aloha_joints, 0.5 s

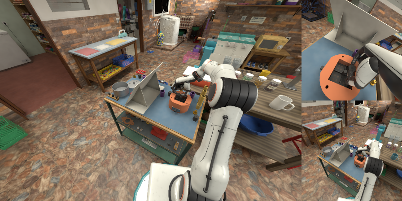R joints 12 33 76 13 89 -111, 671 17 109, -17 6 -98, 43 90 -2, 13, tips 24 42 155, 26 87 157, 9 64 89, -15 60 80, -31 59 73. Torso joints 357. Base. Camera 23 166 666, 70 9 -71, 13 -99 0
[0.206, 0.579, 1.323, 0.220, 1.556, -1.933, 0.09, 0.024, 0.042, 0.155, 0.026, 0.087, 0.157, 0.009, 0.064, 0.089, -0.015, 0.060, 0.080, -0.031, 0.059, 0.073, 0.357, 0.000, 0.000, 0.000]

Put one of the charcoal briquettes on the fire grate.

[0.206, 0.580, 1.325, 0.221, 1.553, -1.934, 0.12, 0.025, 0.038, 0.155, 0.026, 0.090, 0.156, 0.009, 0.064, 0.089, -0.014, 0.059, 0.080, -0.030, 0.058, 0.073, 0.356, 0.000, 0.000, 0.000]
